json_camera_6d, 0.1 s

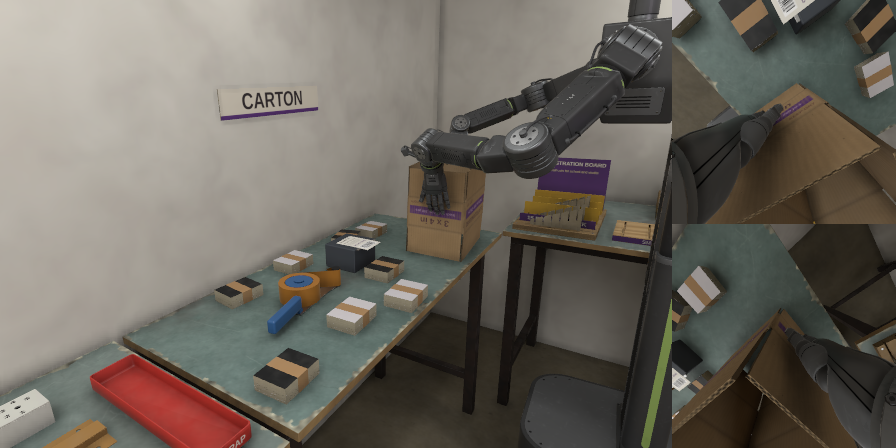R 395 -180 1515, -40 55 -73, 21 83 51, 22, tips 47 87 63, 22 120 82, 4 124 91, -15 116 88, -33 100 74. L 309 -117 1324, 44 -1 90, 4 -100 -3, 18, tips 47 -87 63, 23 -113 88, 4 -122 93, -15 -121 82, -33 -104 71. Base. Camera 531, -4 -95 -30
{"right": {"position": [0.395, -0.180, 1.515], "rotation": [-0.893, -0.052, 0.448, 0.210, 0.831, 0.515], "gripper": 0.022, "thumb": [0.047, 0.087, 0.063], "index": [0.022, 0.120, 0.082], "middle": [0.004, 0.124, 0.091], "ring": [-0.015, 0.116, 0.088], "little": [-0.033, 0.100, 0.074]}, "left": {"position": [0.309, -0.117, 1.324], "rotation": [-0.895, -0.053, 0.443, 0.045, -0.999, -0.030], "gripper": 0.018, "thumb": [0.047, -0.087, 0.063], "index": [0.023, -0.113, 0.088], "middle": [0.004, -0.122, 0.093], "ring": [-0.015, -0.121, 0.082], "little": [-0.033, -0.104, 0.071]}, "base": [0.000, 0.000, 0.000]}

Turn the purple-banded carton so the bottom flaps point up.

{"right": {"position": [0.414, -0.238, 1.493], "rotation": [-0.896, -0.176, 0.407, 0.094, 0.822, 0.562], "gripper": 0.023, "thumb": [0.048, 0.087, 0.063], "index": [0.023, 0.120, 0.082], "middle": [0.004, 0.126, 0.089], "ring": [-0.015, 0.121, 0.083], "little": [-0.033, 0.103, 0.072]}, "left": {"position": [0.312, -0.171, 1.295], "rotation": [-0.897, -0.171, 0.409, 0.147, -0.985, -0.089], "gripper": 0.021, "thumb": [0.048, -0.086, 0.062], "index": [0.023, -0.120, 0.082], "middle": [0.003, -0.123, 0.091], "ring": [-0.015, -0.122, 0.081], "little": [-0.033, -0.104, 0.071]}, "base": [0.000, 0.000, 0.000]}
